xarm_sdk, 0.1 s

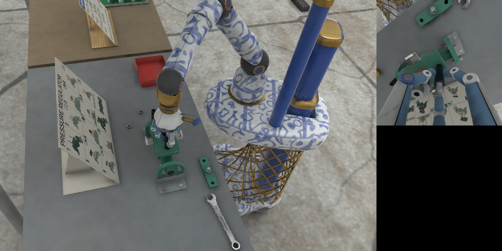R 333 400 176, 0 0 -100, 58 81 0, 18, tips 0 -16 147, 15 9 147, -15 9 147. Base. Camera 221 1095 1063, 4 -65 -76, -99 -14 7
arm.set_servo_cartesian([332.9, 399.6, 175.7, 179.8, 0.0, 144.5])
arm.set_gripper_position(110)
arm.move_thumb(0.0, -16.4, 147.0)
arm.move_index(15.0, 8.9, 146.9)
arm.move_middle(-15.3, 8.6, 146.8)
base.move(0.0, 0.0, 0.0)

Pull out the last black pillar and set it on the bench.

arm.set_gripper_position(5)
arm.move_thumb(0.0, -12.8, 146.2)
arm.move_index(11.0, 6.7, 146.8)
arm.move_middle(-10.5, 6.1, 146.0)
base.move(0.1, 0.0, 0.0)
